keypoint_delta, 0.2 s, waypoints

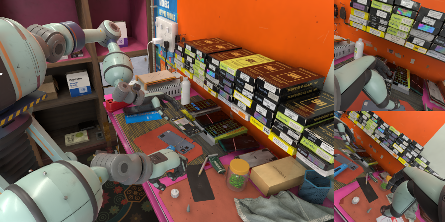R 7 488 440, 25 95 18, 72 -30 62, 42, tips 15 18 124, 24 75 125, 6 75 125, -10 40 66. L 19 532 830, 70 61 -37, -51 6 -86, 64, tips 15 -7 124, 24 -86 125, 6 -86 126, -10 -40 66. Camera 671, 0 53 85, 100 0 0

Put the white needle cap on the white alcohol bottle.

R503503508497501497495503501t500500500i500501500m500499500r500500501 L498501518504498500501499502t500500500i500500500m500499500r500500500
